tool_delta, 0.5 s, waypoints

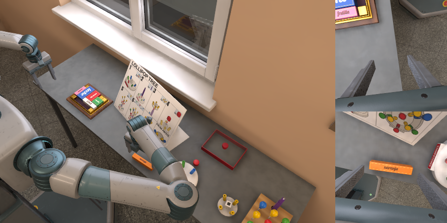R -108 1143 603, 0 100 0, 82 0 -58, 128. L -651 1110 1046, 0 100 0, -65 0 -76, 79. Base. Camera 1208, 1 80 61, 100 -1 0

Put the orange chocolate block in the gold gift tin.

R499499537500500500500 L499500500500500500500 B500500500
